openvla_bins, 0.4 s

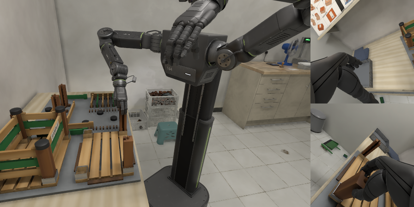R -156 35 869, -7 91 41, 25 41 -88, 31, tips 13 16 105, 20 59 105, 6 59 106, -8 34 48, -18 34 43. L 62 -101 393, -6 90 42, 72 -25 64, 81, tips 13 10 103, 18 -89 104, 3 -90 105, -11 -90 102, -24 -88 86. Base. Camera 570, 7 -90 -42

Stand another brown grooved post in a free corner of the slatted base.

128 128 128 128 128 128 117 129 125 128 128 132 128 128 132 128 128 128 128 128 128 128 128 128 128 128 128 128 255 128 128 128 128 128 128 128 128 128 128 128 128 128 128 128 128 128 128
